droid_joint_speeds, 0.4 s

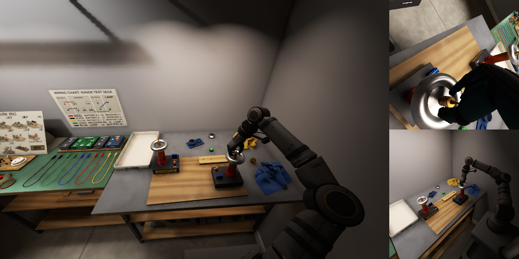R joints 69 63 105 82 -46 94 -74, 469 -73 1064, 17 -27 -95, -8 95 -29, 14, tips 13 21 104, 13 58 106, 5 37 62. Torso joints 521. Base. Head -3 34. Camera 28 153 1511, 82 -5 -56, -6 -100 0

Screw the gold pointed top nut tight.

[-0.10, 0.07, 0.02, -0.11, -0.01, 0.21, -0.53, 0.83, 0.000, 0.000, 0.000, 0.000, 0.000, 0.000, 0.000, 0.000, 0.000, 0.002, 0.000, 0.000, 0.000, 0.00, 0.00]
